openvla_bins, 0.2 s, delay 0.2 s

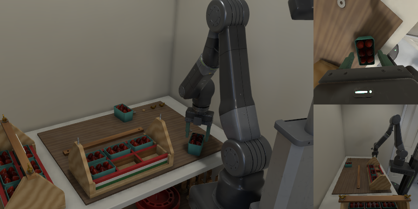R 171 134 1432, -5 89 45, 95 18 -25, 73. Base. Camera 834, 5 -89 -45

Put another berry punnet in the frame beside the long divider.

128 131 129 128 128 128 168 128 128 128
